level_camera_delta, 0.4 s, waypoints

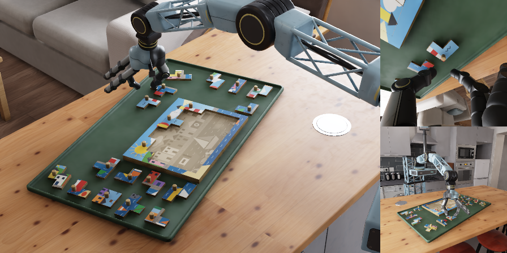R -174 1094 1777, -12 96 26, -98 -7 -17, 32, tips 0 -29 176, 30 125 157, 0 26 179, -30 123 158. Base. Camera 1160, -1 58 81, 100 3 0

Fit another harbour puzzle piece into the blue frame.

R502512487500500500491t500504500i500500500m500494499r500502499 B500500500
